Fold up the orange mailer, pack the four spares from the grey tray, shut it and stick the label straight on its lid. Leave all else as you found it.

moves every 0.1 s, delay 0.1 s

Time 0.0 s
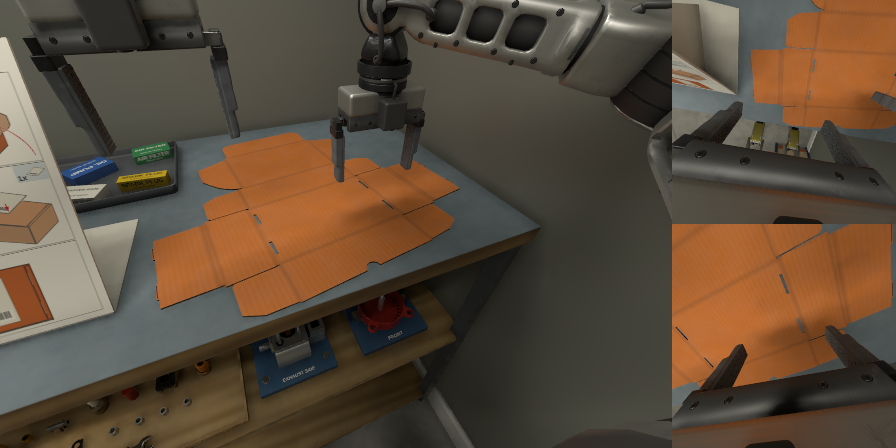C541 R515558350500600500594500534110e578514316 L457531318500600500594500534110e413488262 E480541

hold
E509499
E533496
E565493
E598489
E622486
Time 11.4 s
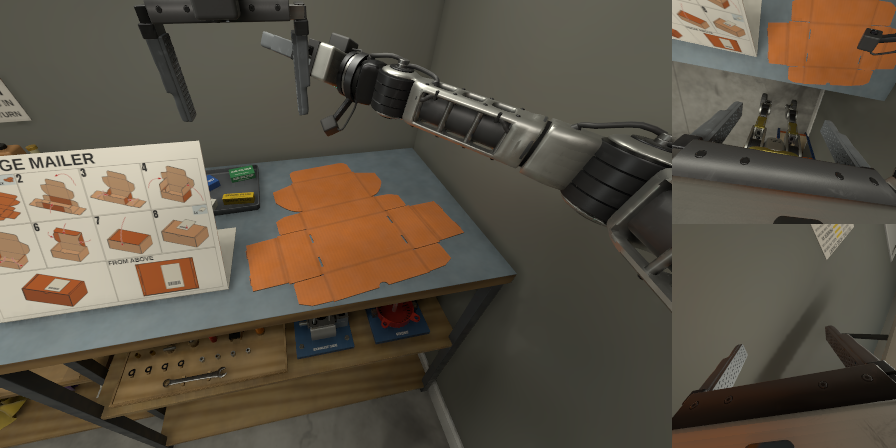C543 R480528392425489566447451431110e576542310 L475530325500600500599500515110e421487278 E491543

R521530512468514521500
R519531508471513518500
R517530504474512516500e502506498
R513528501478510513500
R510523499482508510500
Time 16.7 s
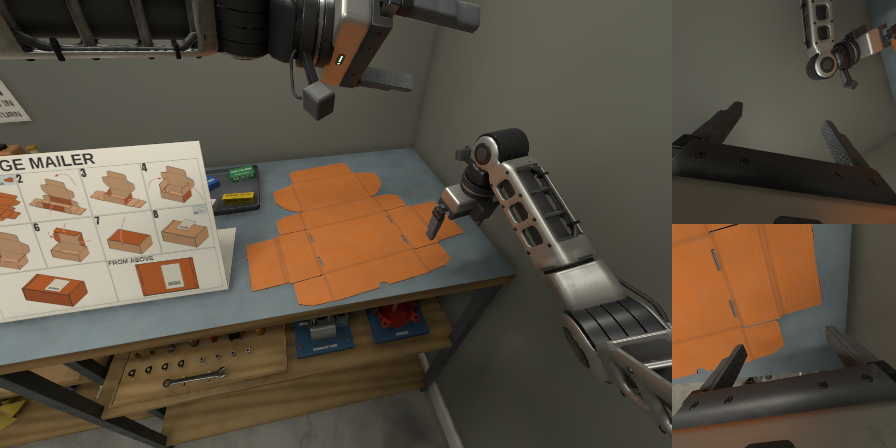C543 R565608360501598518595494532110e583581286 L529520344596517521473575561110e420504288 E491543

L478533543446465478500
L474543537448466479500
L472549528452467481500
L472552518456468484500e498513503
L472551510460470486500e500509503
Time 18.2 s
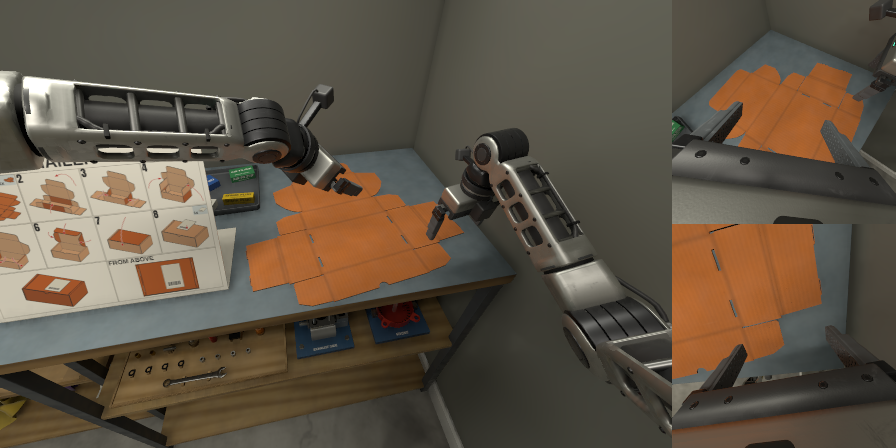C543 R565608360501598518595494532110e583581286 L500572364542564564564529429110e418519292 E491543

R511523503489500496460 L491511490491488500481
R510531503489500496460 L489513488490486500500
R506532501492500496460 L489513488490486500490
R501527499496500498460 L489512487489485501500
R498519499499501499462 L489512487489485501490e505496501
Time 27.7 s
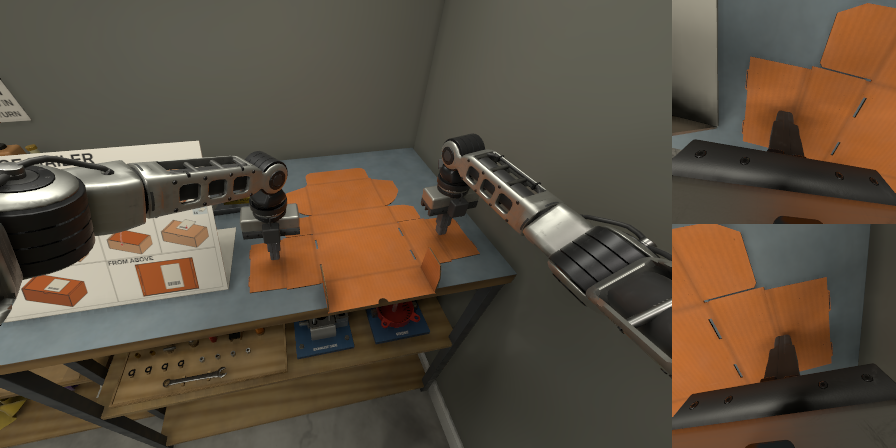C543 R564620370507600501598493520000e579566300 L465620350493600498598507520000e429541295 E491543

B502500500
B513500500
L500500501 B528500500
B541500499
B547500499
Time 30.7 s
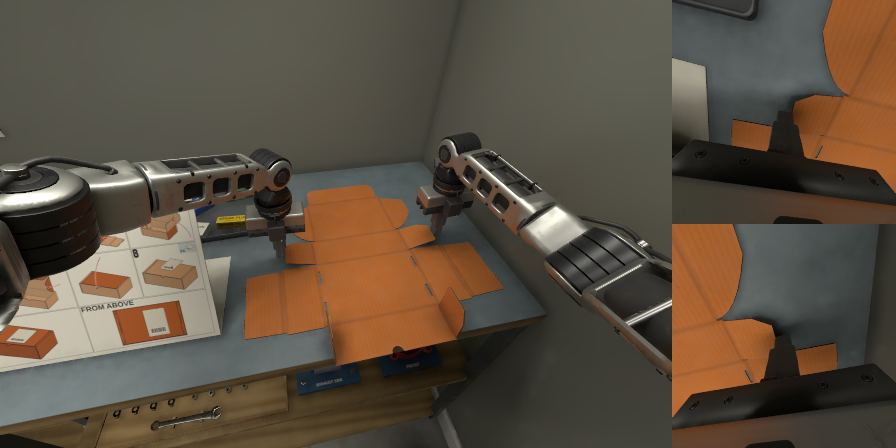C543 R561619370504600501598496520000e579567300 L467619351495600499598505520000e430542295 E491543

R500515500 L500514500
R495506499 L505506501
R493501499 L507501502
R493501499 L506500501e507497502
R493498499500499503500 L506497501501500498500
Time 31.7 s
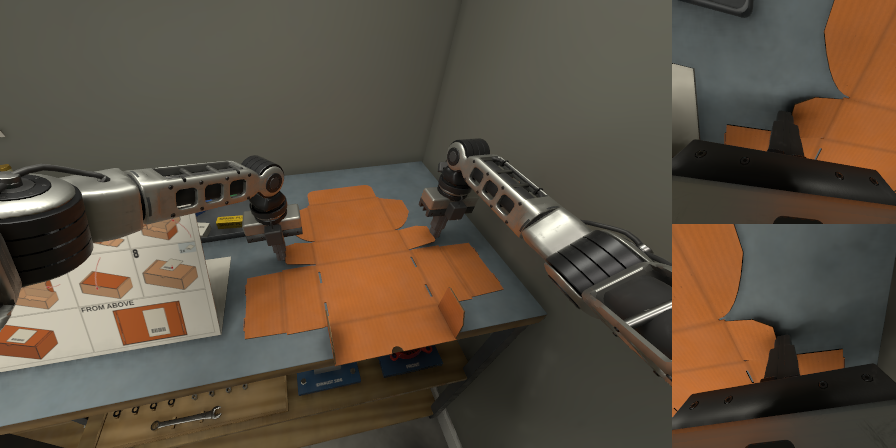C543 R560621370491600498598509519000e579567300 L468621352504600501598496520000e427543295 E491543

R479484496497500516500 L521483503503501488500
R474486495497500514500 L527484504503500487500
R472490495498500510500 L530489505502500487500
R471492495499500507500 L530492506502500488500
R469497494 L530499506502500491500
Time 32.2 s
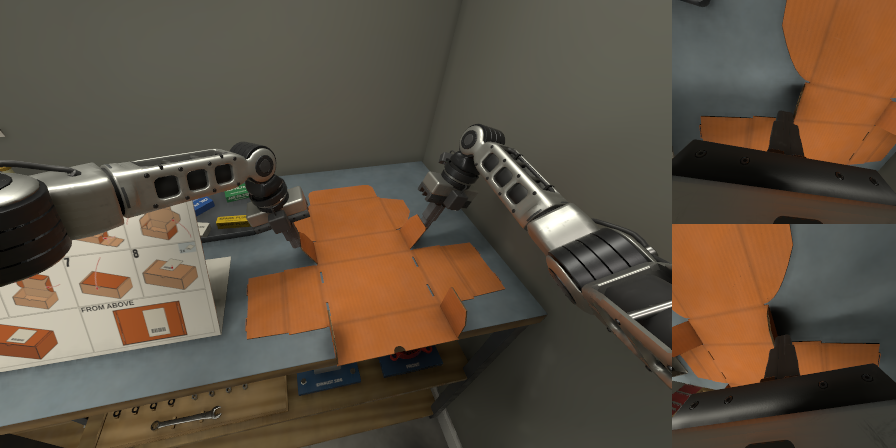C543 R549613368466594494592534519000e579567300 L479612353526596506594473519000e423543294 E491543

R470504494 L530505506501500493500e519507503
R472512494 L528512506501500496500
R476518495 L524518506
R482519496 L518520504
R489518498 L511518502
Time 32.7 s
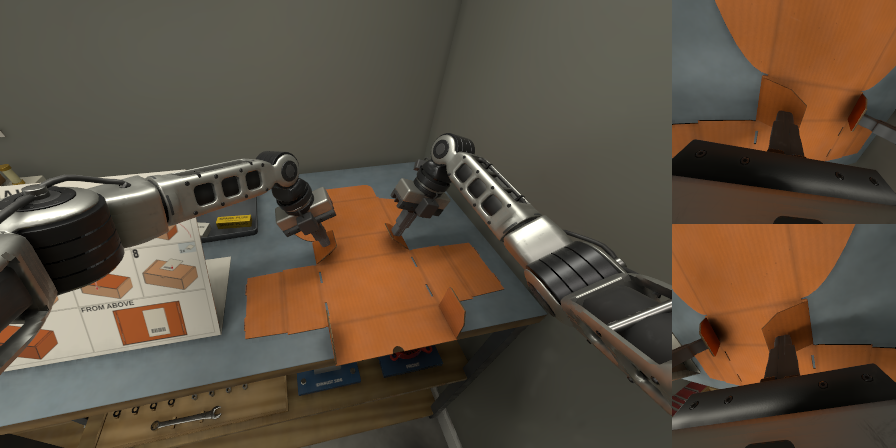C543 R534616365463593493591537519000e573572299 L495616357536593508591463518000e435548295 E491543

R494514499 L506513501
R497510500 L503510501
hold
R499504500 L501503501
hold
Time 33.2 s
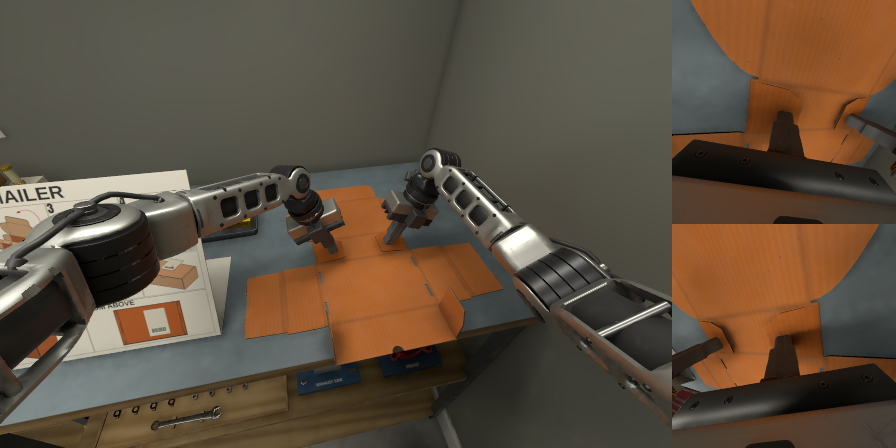C543 R530622364464593494591537519000e570574299 L498622358536593508591463518000e441552295 E491543

hold
R497504487 L500503488
R496504474 L498503476
R495504468e519516480 L497503469e467495497
R495504468 L498503469e473494497
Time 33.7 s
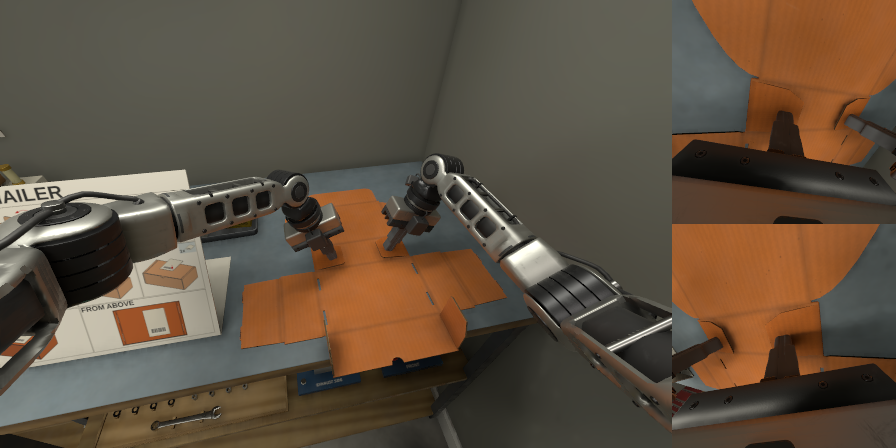C543 R530622358464593494591537519000e574578295 L497622351536593509591463518000e434551294 E491543

R496504469 L498503470e476495496
R496504469 L498503470e480496496
R496504470498500500500 L498503470499501499500e481497495
R496504472 L498503472
R497504481 L499503481
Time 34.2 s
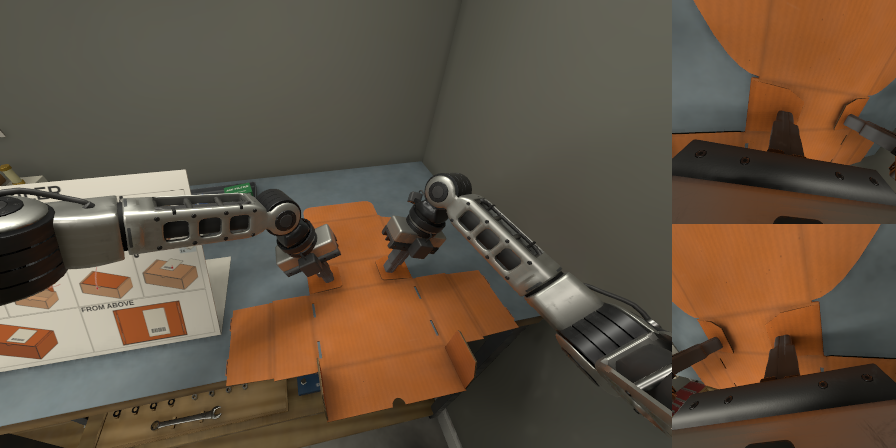C543 R528622342464593494591537518000e582584285 L496622336537593509591462518000e421548292 E491543

R498504492
hold
hold
R498504499 L500503499 B499500500
R497504501 L499503501 B498500499
R497504503 L499503503 B496500497
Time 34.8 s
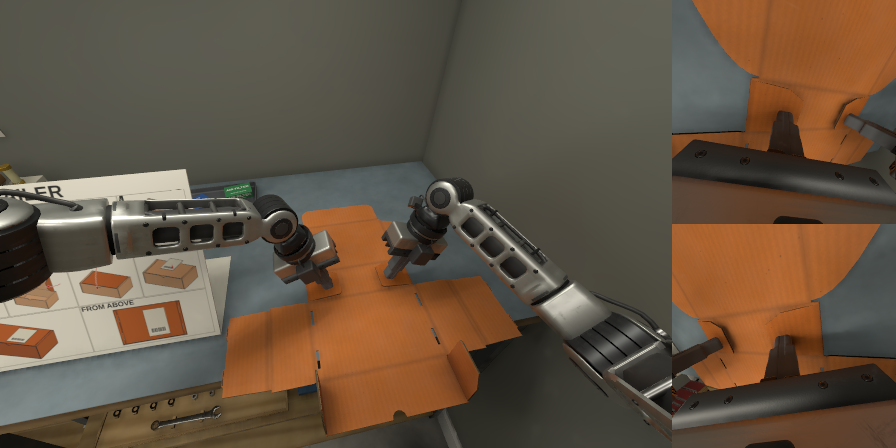C543 R527622340464593494591537518000e584585282 L495622333537593508591462518000e418547291 E491543

R496504505 L498503505 B494500496
R496504507 L498503507 B492500495
R496504509499499500500 L498503509500499500500 B491500494
R495504510 L497503510 B489500493
R494504512499499500500 L496503512499499500500 B487500492
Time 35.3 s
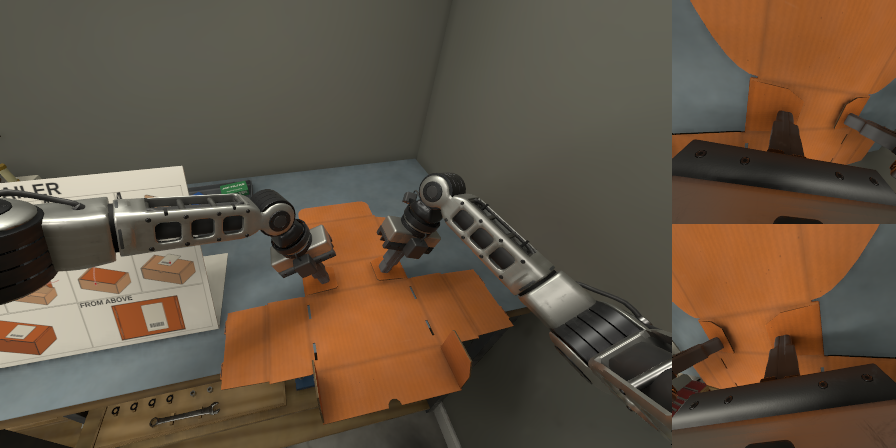C543 R525622344463593493591537519000e581584286 L493622337536593508591463519000e419548292 E491543

R494504513499498500500 L495503513499499500500 B486500491
R493505514 L494503513500499500500 B486500490
R491504516500499500500 L492503514500498500500 B485500490
R491504517500498499500 L492503515500498499500 B485500490
R491504517 L492503515500498499500 B485500490
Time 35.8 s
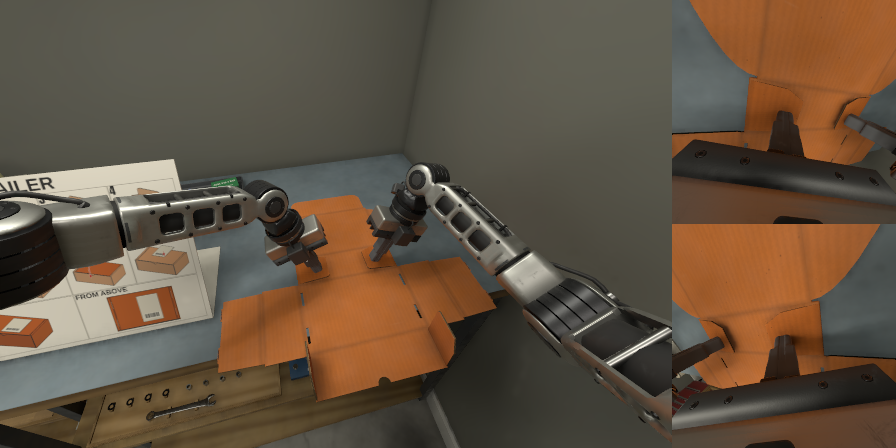C543 R520622352463593492590538522000e574581293 L489622345536593509590463521000e420549292 E491543

R490505517499498499500 L491503515500498500500 B485500490
R490505517 L491503515500498500500 B485500490
R490504516500498500500 L491503514500498499500 B485500490
R491504515500498500500 L491503513500498499500e503500501 B486500491
R491504513500498499500 L491503511500498500500 B488500492
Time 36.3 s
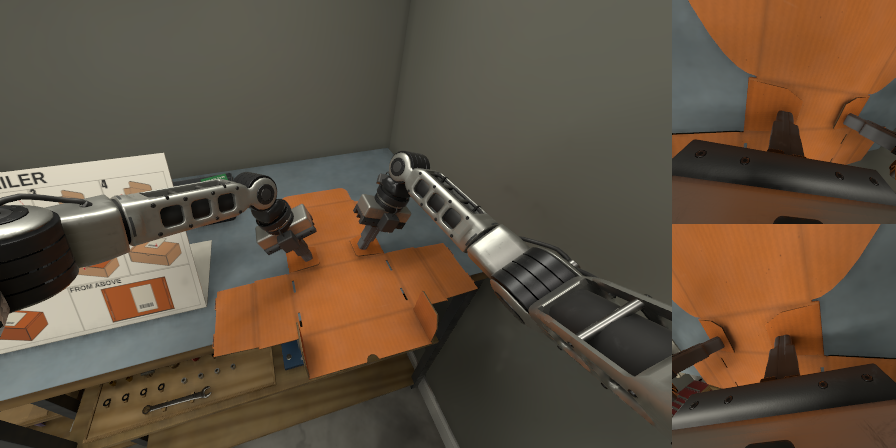C543 R514622361463592491589538525000e563575301 L483622353536593510589463525000e421550293 E491543

R491505512 L492503510 B489501493
R492504510500499499500 L492503508500498500500 B490501494
R492504508500499500500 L492503507 B492500495
R492504506499498500500 L492504505499499500500 B494500496
R493504504 L494504503499499500500 B496500498
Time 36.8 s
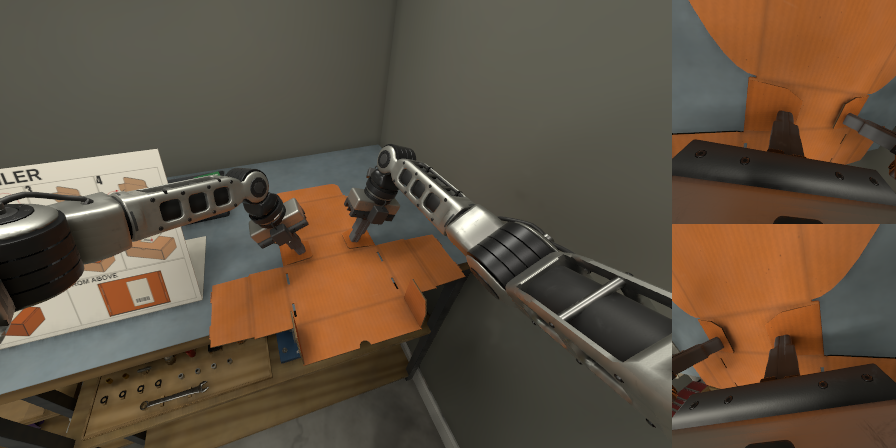C543 R509622367464593490589537527000e555568305 L479622358536593512589462527000e423550293 E491543

R494504502 L494503501
R494504501 L494504500
L496503500500499501500
hold
R499504500500500500500
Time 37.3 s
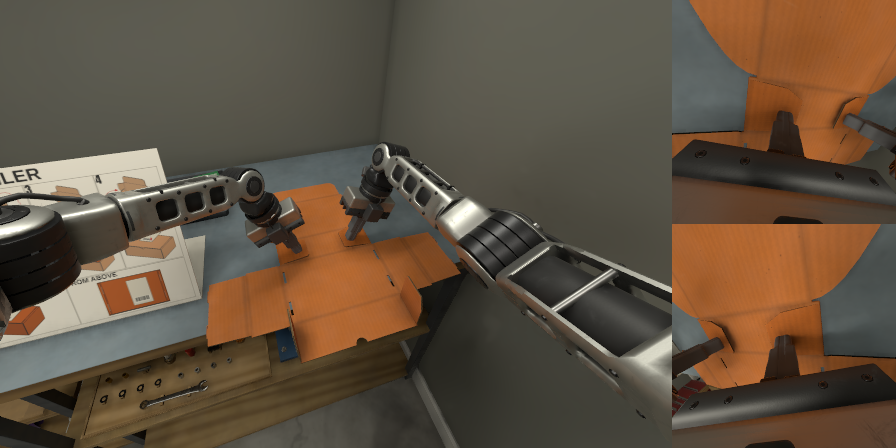C543 R507622368464593489588537528000e551565306 L477622358536593512588462528000e422550292 E491543

L498504500499500500500
hold
hold
R500501501 L500501501500500500500
hold
Re494504498
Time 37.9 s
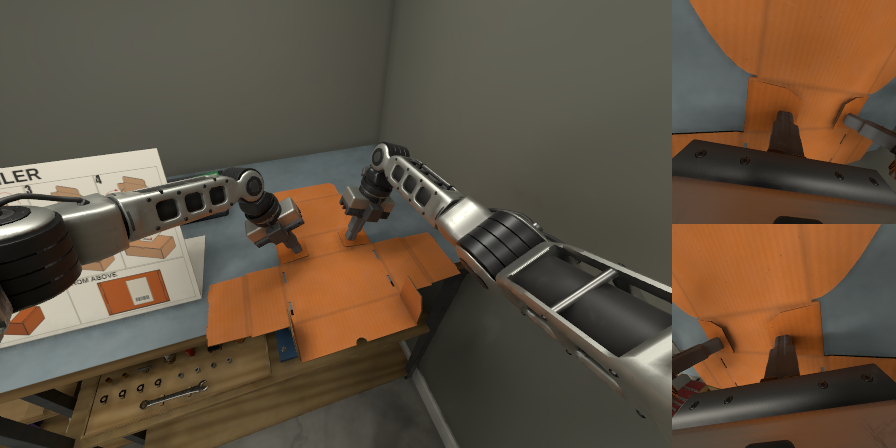C543 R508622368465593489588537528000e551565306 L477622358536592512588462528000e422550292 E491543

hold
Re492505497
hold
hold
hold
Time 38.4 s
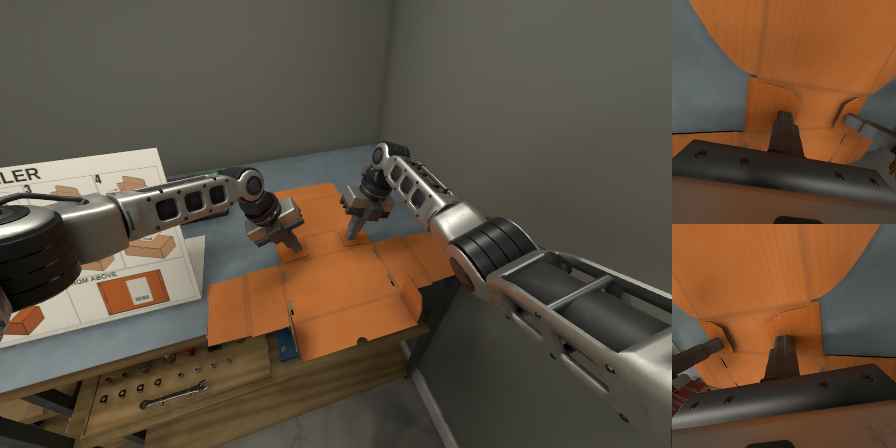C543 R508622368465593489588537528000e548567305 L477622358536592512588462528000e422550292 E491543

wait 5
R501498500 L498498500
R504494500499500500500 L495493499499500500500
R510485503 L490485497
R515478505 L485479495500500501500
R520479507501500497500 L479479494499500503500
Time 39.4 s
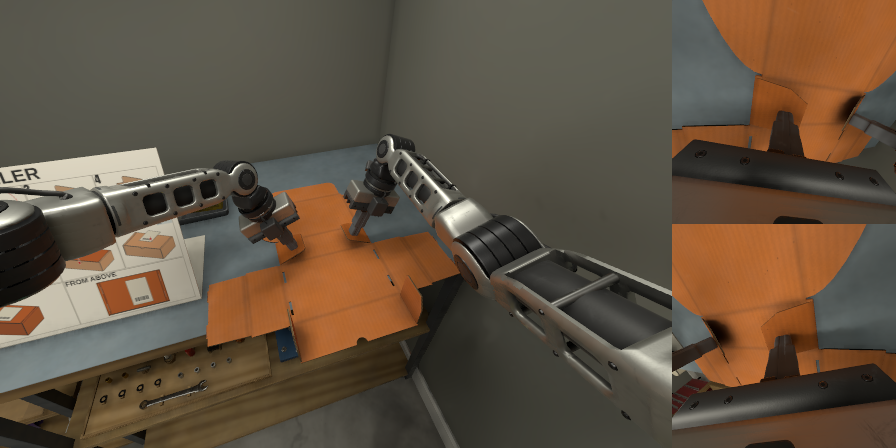C543 R510617369465593488588537528000e549566305 L474617357536593511588462529000e419548291 E491543

R524484508502500494500 L475484492498501506500
R527490509503500492500 L473490491497500508500
R528493509503500490525 L473493491496500509517e491485498
R517486504502500487500 L482487493493501509500
R502479498501500484537 L494480494490501508522
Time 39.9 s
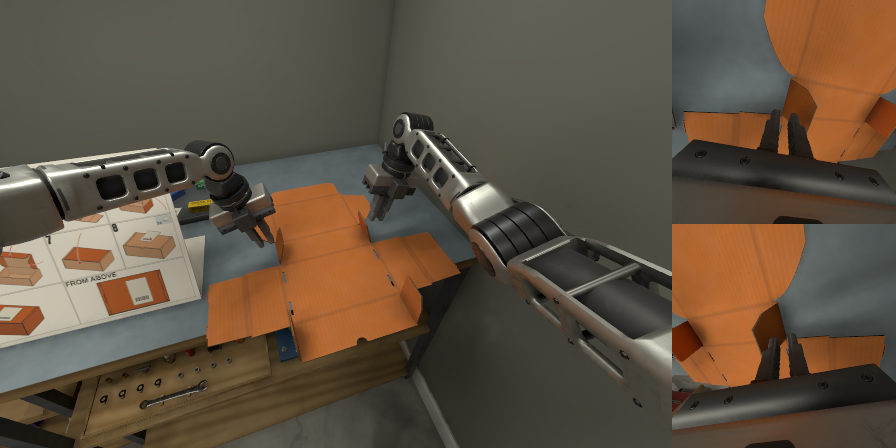C543 R524610373478597492593523529024e555563307 L460610352523597506592476530017e411541289 E491543

R487484492501499483500 L508483493488501508500
R480495488500499485500 L517489492488501508517
R486500492500500491500 L522494492488501507500
R495501497500500497500 L521497492489501507500
R500509499 L514506495493501504500
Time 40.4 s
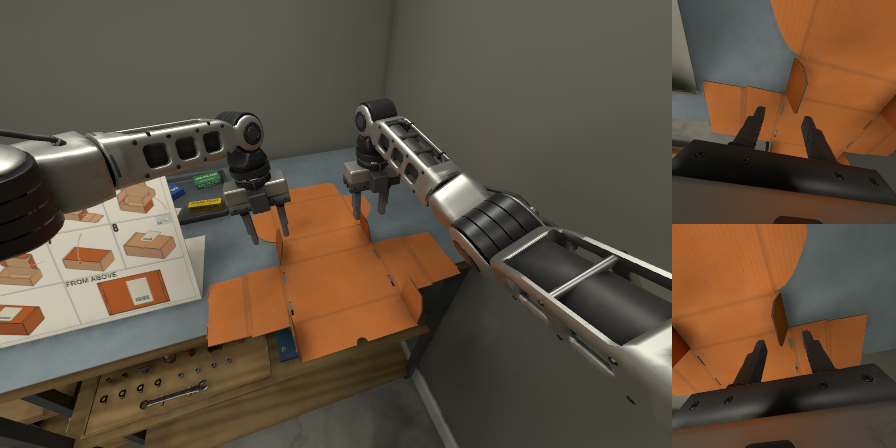C543 R518605369502600494595500530050e548560308 L467603349509598484595496531052e425536295 E491543

R500517500500500500496 L505515498
R499521500500500500500 L499519499
R500519500500500500466 L499519500
R502512501 L500519500
R503503501 L500517501500500501500
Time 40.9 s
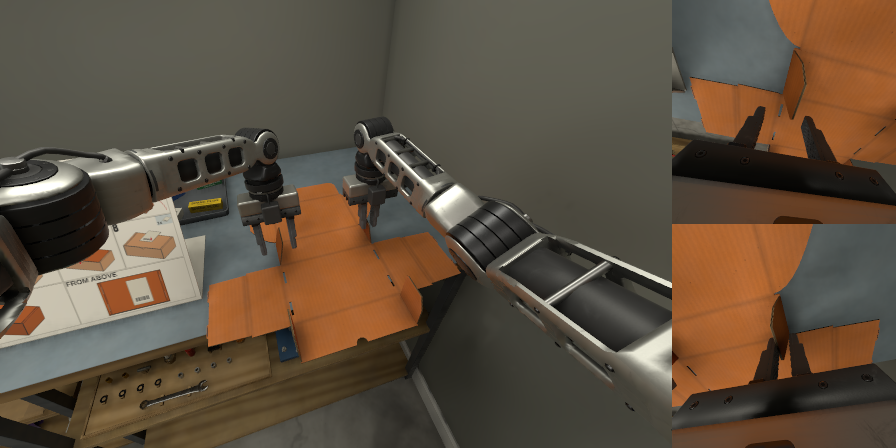C543 R518613369502600493595500530012e547562307 L469611347507598480595500531052e432541296 E491543

R502500501 L500511500
hold
L500500500
R500499500500500500488
hold
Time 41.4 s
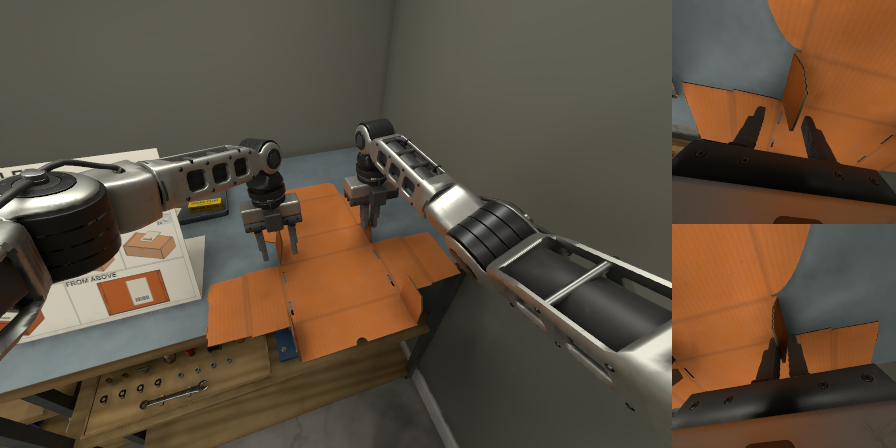C543 R519614369502600493595500530011e547562307 L469615347506598480595500531052e434544296 E491543

R500500500
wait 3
R500500500501500500500
R501499498506500502500
R503499495513500504500
R504499493515500505500
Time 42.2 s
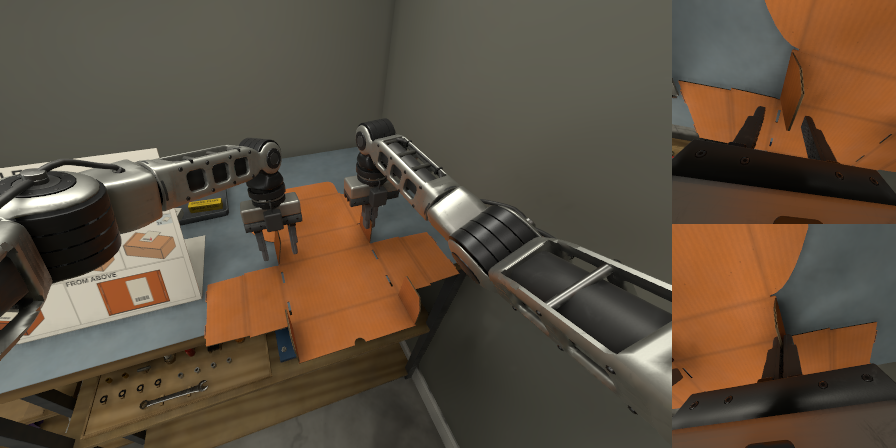C543 R519613369501600497595500530002e550565306 L469615347506598480595500531052e434544296 E491543

R503499493515499505500e524531478
R502499494516499505500
R502500494516500505500
R503501494516500505500
R502502493516500506500
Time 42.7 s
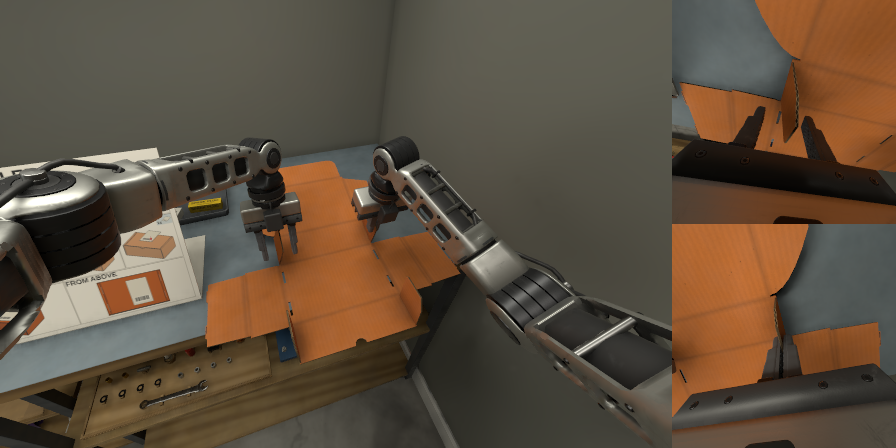C543 R521612365492596526595500530002e564581294 L469615348506598480595500531052e434544296 E491543

R502502493516500506500
R502502494516500505500
R502503494516500505500
R502503494515500505500 L500500500500500500460
R501502496509500503500 L498500500
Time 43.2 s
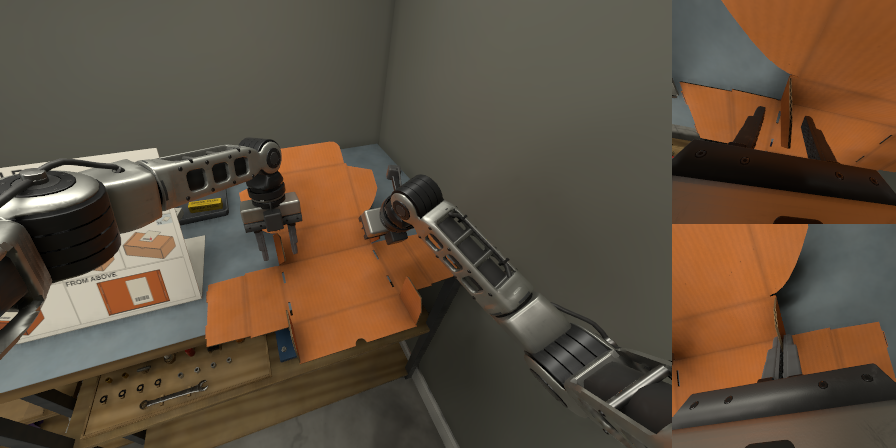C543 R522612362483583553595500530002e574591280 L469615348506598480595500531052e434544296 E491543

L496500499
hold
hold
hold
L500500500500500500488
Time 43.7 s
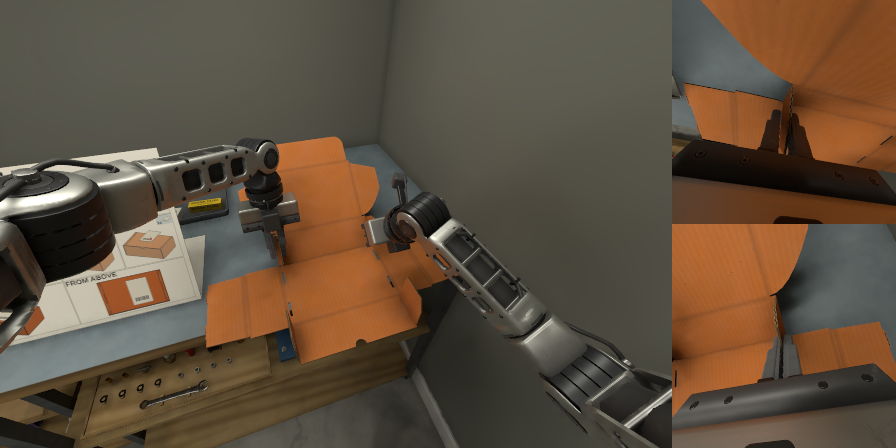C543 R522613360481578559595500530002e576593276 L468615347506598480595500531012e433543296 E491543

hold
hold
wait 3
R499500500501499501500
hold
hold
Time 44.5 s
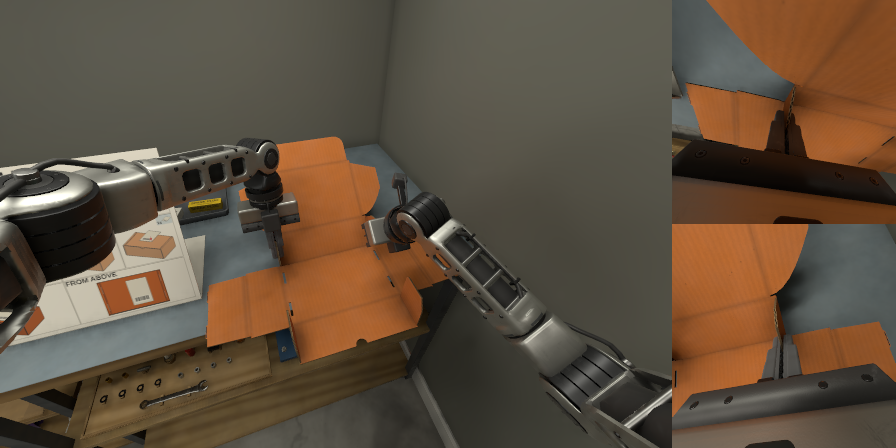C543 R522613361482578559595500530002e576593276 L468615347506598480595501531002e433543296 E491543

Re496504496
Re486509491
Re478513488
Re474513487
Re472512487
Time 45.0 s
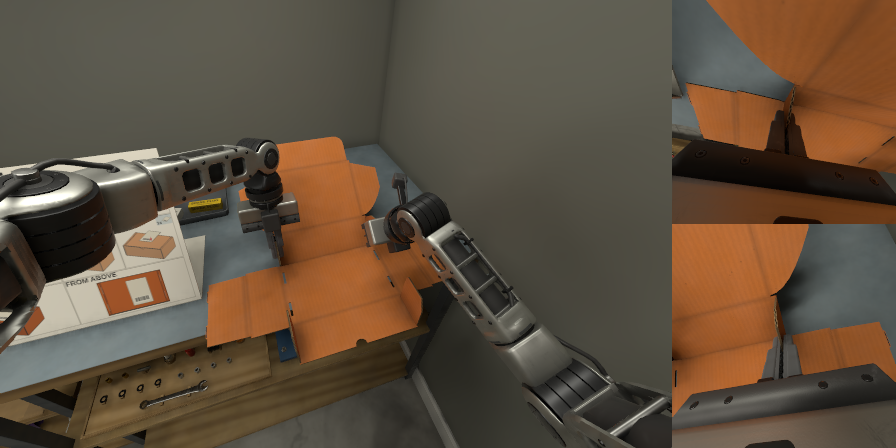C543 R522613361482578559595500530002e571596273 L468615347505598480595501531002e433543296 E491543

Re478508490
hold
hold
R499501500501499501532
hold
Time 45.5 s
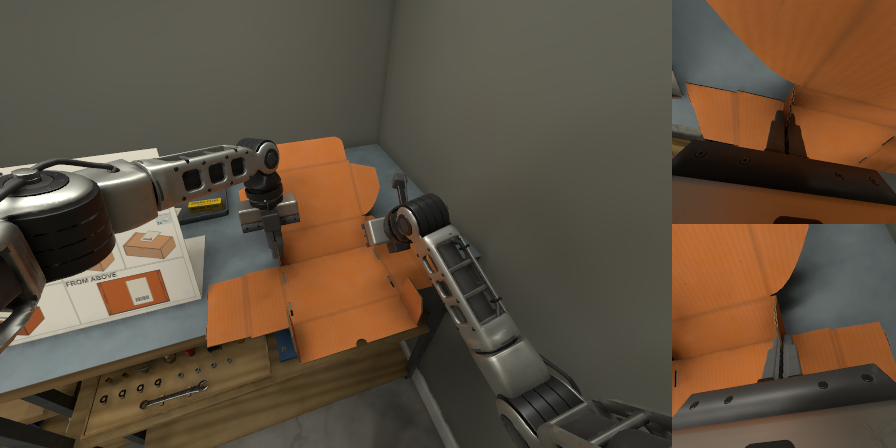C543 R522613361482578559595500530002e562599269 L468615347505598480595501531002e433543296 E491543

R500500501
hold
R501498500501500500500
R502488495508500502500
R503478491515500505500
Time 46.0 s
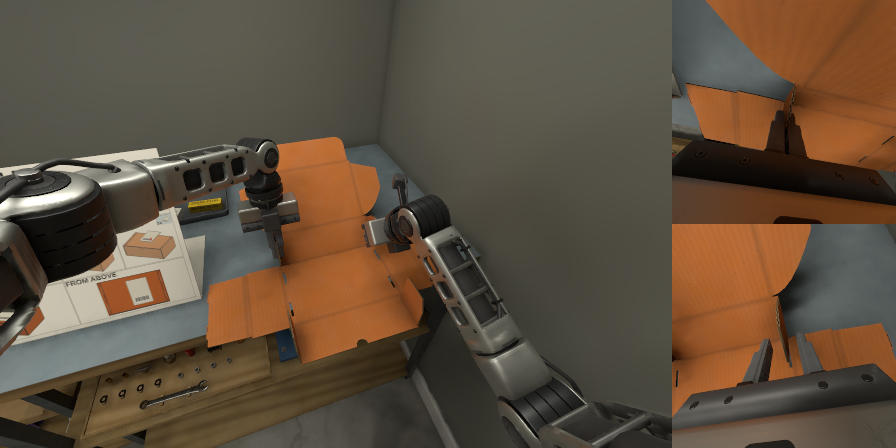C543 R522612360480576561595500531034e563599269 L468615347506598479595500530002e433543296 E491543

R505474488518500506503
R505476486518500506500
R506482483518500506500
R507488479518500506500
R507494476518500506500
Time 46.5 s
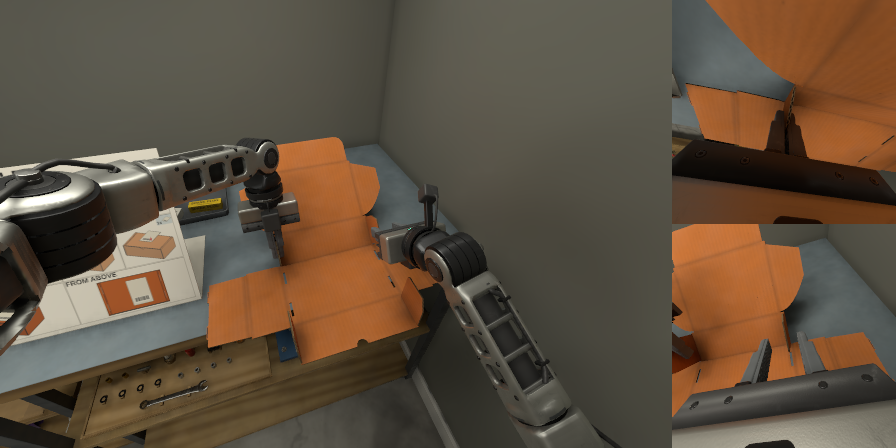C543 R525600352473549583595500531037e570603251 L468615347506598479595500530002e433543296 E491543

R508498476518501506500
R508499476518500506503
R508500475518500506500
R508500475518500506500
R508500475518500506500
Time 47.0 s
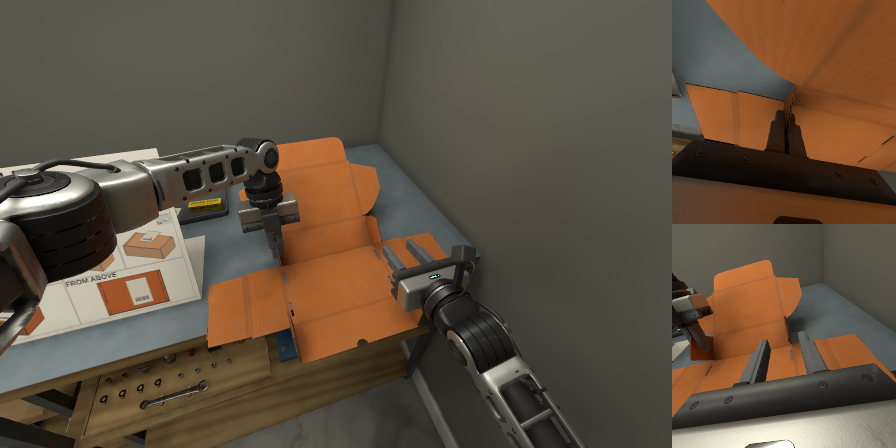C543 R529599338470516594595501531040e573601223 L468615347506598479595500530002e433543296 E491543

R508501475519500506500
R508503475519500506500
R507508476518500506503
R506510480517500505500
R503507488511500503500
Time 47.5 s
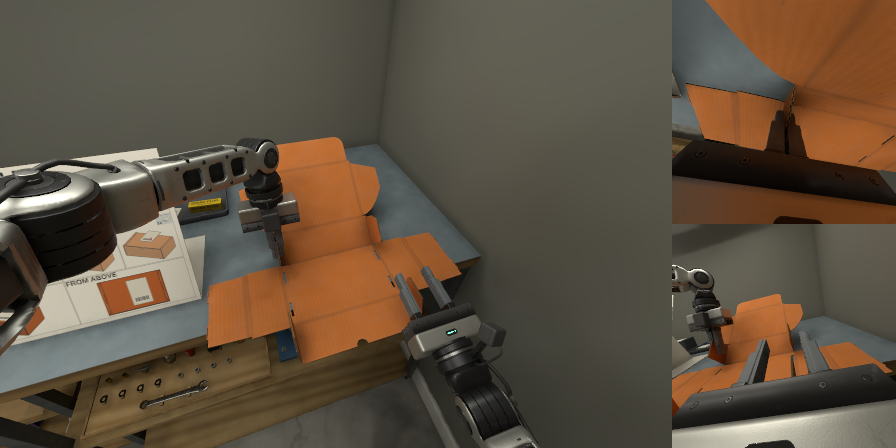C543 R534602325470480593595501531043e568596206 L468615347506598479595500530002e433543296 E491543

hold
R500499500
hold
hold
hold
R499499504508500503493
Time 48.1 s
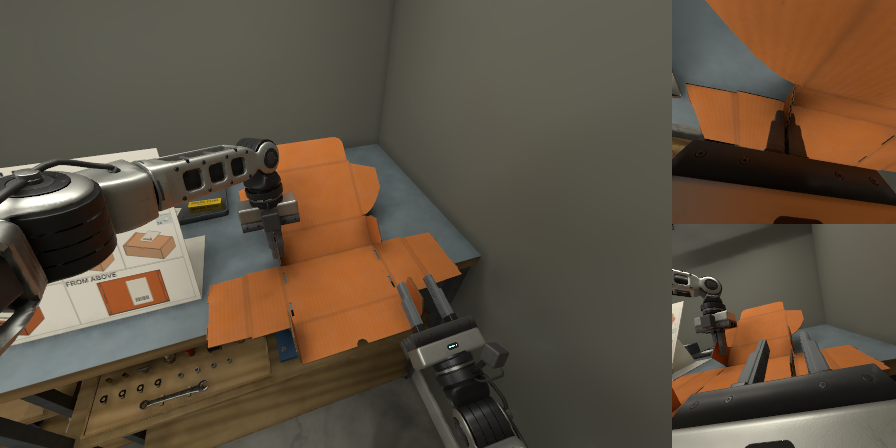C543 R534603323470474592595500531043e566596205 L468615347506598479595500530002e433543296 E491543

R498498508515500505487
R498498509517500506500
R499498508516500505500
R499499504510500503500
hold
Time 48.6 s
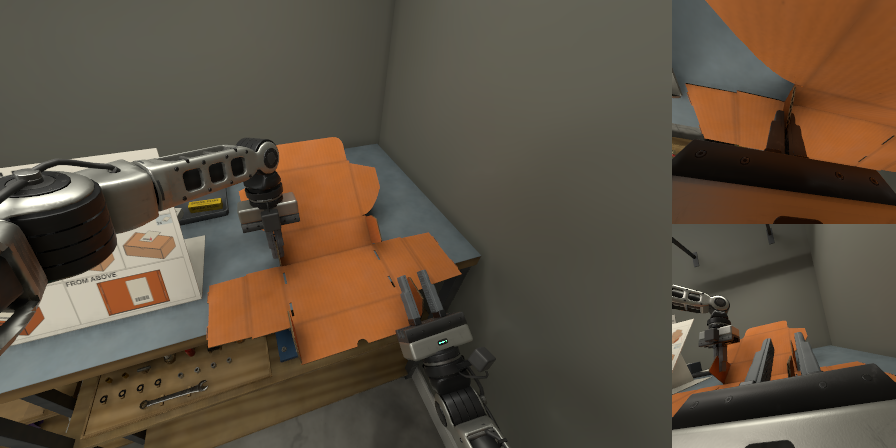C543 R534602326473450582595500531030e561602215 L468615347506598479595500530002e433543296 E491543

hold
R500500500500500500470
hold
hold
hold
